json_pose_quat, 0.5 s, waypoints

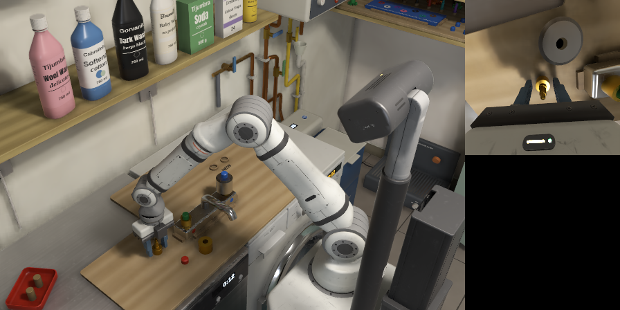R 521 252 30, -1 -1 -100, -14 -99 1, 43. Base. Camera -306 886 1147, 51 -61 -61, -77 -64 0
{"arm": {"position": [0.521, 0.252, 0.030], "rotation": [0.004, 0.998, -0.068, -0.003], "gripper": 0.043}, "base": [0.000, 0.000, 0.000]}

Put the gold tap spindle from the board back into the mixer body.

{"arm": {"position": [0.521, 0.252, 0.027], "rotation": [0.003, 0.998, -0.065, -0.002], "gripper": 0.003}}
